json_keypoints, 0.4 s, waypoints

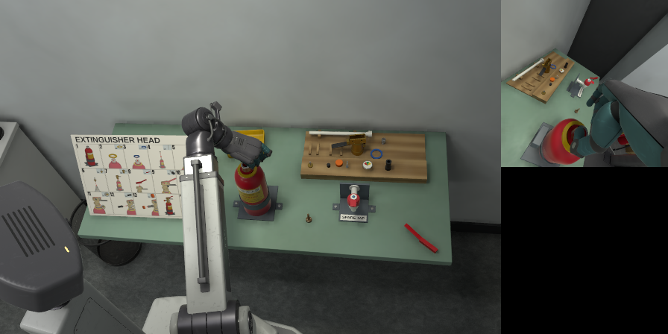R 553 61 265, 11 3 -99, 6 -100 -2, 25, tips 15 17 108, 16 78 108, 6 36 86, -9 31 78, -18 32 69. Base. Camera -228 -378 1557, 48 28 -83, 29 -95 -15
{"arm": {"points": [539.8, 57.5, 383.8, 551.3, 83.0, 264.9, 553.9, 38.2, 264.1], "thumb": [15.4, 16.9, 107.7], "index": [15.9, 77.6, 107.9], "middle": [6.1, 36.0, 85.8], "ring": [-8.8, 31.3, 77.7], "little": [-18.1, 32.1, 69.2]}, "base": [0.0, 0.0, 0.000]}

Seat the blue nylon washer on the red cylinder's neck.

{"arm": {"points": [590.1, -30.3, 413.5, 613.9, -1.5, 297.5, 619.3, -43.3, 295.9], "thumb": [16.5, 21.5, 106.3], "index": [16.8, 75.5, 104.9], "middle": [5.8, 36.1, 85.5], "ring": [-8.8, 31.3, 77.4], "little": [-17.7, 32.6, 70.4]}, "base": [0.1, 0.0, 0.000]}
